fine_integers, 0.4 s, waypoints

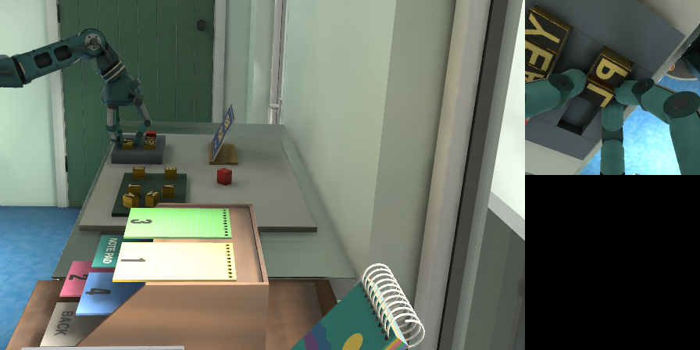R 329 272 52, 0 1 -100, -91 -41 0, 19, tips 0 -32 152, 9 5 152, -9 5 152. Camera 1122 -1120 517, -28 90 -33, 95 31 5
32902,27151,5225,-26381,16966,118,1894,0,-3209,15195,939,542,15221,-899,519,15246

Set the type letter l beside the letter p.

33158,26590,5234,-26406,17007,50,427,0,-1793,14678,204,80,14799,-196,75,14843
